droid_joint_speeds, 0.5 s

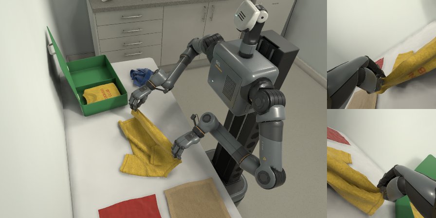R joints -20 59 -21 129 0 -33 50, 475 -251 110, 33 8 -94, 92 22 34, 0, tips 14 51 118, 24 58 124, 6 61 126, -13 52 121. L joints 14 50 -77 134 -32 -94 96, 388 107 106, 32 7 -95, -92 -21 -33, 0, tips 15 -47 120, 24 -58 125, 6 -58 124, -13 -51 121. Torso joints 658. Base. Camera 768 720 1106, -31 -64 -70, -92 38 5

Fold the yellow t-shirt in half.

[-0.26, -0.20, -0.02, -0.08, -0.31, 0.22, -0.03, 1.00, 0.000, 0.000, 0.000, 0.000, 0.000, 0.000, 0.000, 0.000, 0.000, 0.000, -0.003, 0.000, -0.16, -0.01, -0.21, -0.14, -0.31, 0.00, 0.21, 1.00, 0.000, 0.000, 0.000, 0.000, 0.000, 0.000, 0.000, 0.000, 0.000, 0.000, 0.000, 0.000, -0.002, 0.000, 0.000, 0.000]
